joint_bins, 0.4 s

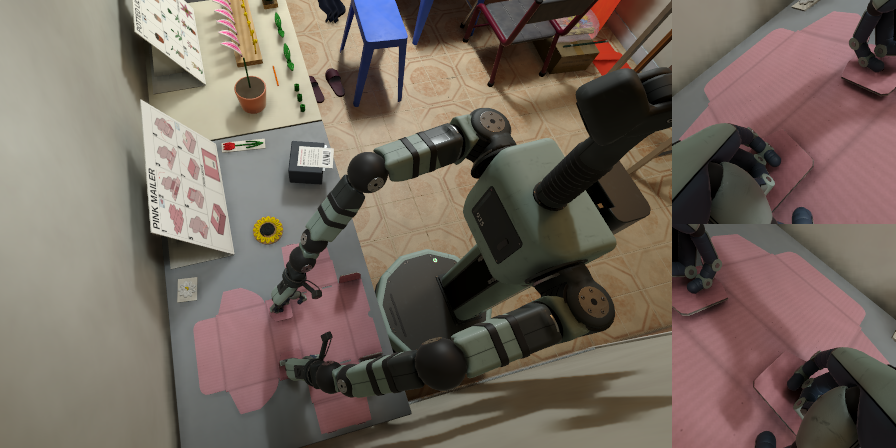R joints 95 -3 17 62 0 -6 2, 609 -33 11, -20 29 -94, 98 10 -17, 28, tips 13 11 91, 13 67 91, 5 36 63, -8 34 56. L joints 96 5 10 62 -11 -10 -4, 615 112 12, -21 -28 -94, -97 16 17, 28, tips 13 -11 91, 13 -67 91, 5 -36 62, -8 -34 55. Torso joints 779. Base. Camera 600 227 1161, -15 -38 -91, -96 29 4

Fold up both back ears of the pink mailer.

125 128 128 124 128 127 128 91 128 128 128 127 129 129 128 128 128 128 128 128 125 128 128 124 128 126 128 90 128 128 128 128 127 129 128 128 128 128 128 128 128 128 128 128
